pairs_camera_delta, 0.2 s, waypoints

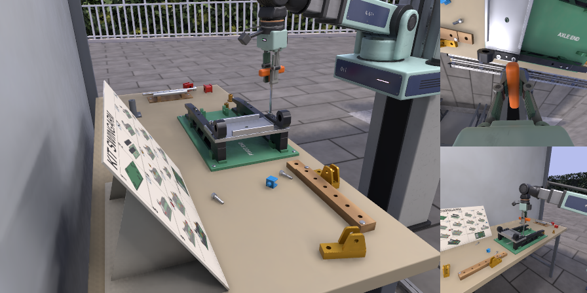R 148 -201 956, 4 90 44, -54 -35 77, 16. Base. Camera 1237, -3 -90 -43

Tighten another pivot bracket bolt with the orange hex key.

position x=+0 y=+1 z=+3 rotation rx=+0.9 ry=+30.6 rz=+14.4 grip=-16 | base forward=+0 left=+0 turn_left=+0.0
